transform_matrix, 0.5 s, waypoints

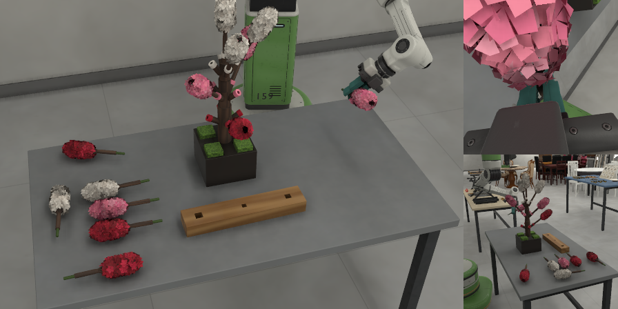R 469 209 907, -8 -68 -73, -6 -73 68, 12. Base. Camera 2104 -192 2005, -77 2 -63, 1 100 1
matrix: 0.995 -0.062 -0.076 0.469 -0.097 -0.729 -0.677 0.209 -0.013 0.681 -0.732 0.907; gripper: 0.012
base: 0.000 0.000 0.000

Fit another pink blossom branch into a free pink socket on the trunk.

matrix: 0.874 -0.470 0.124 0.573 -0.105 -0.430 -0.897 0.078 0.475 0.771 -0.425 1.017; gripper: 0.007
